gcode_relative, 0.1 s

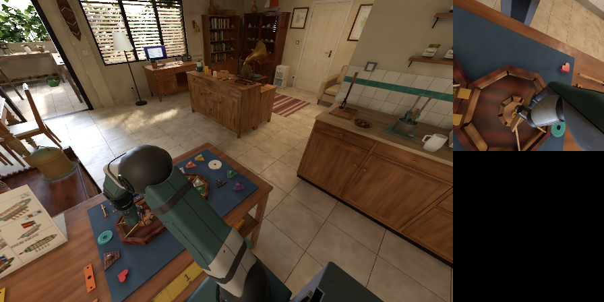R 596 103 952, 60 -29 -74, -61 43 -66, 0, tips 36 50 119, 20 47 121, 5 40 64. Base. Camera 2 113 1650, 57 -55 -61, -70 -72 0

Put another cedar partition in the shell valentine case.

G91 G1 X-9.0 Y4.6 Z-0.9 A0.2 B0.2 C-0.7 S0.0
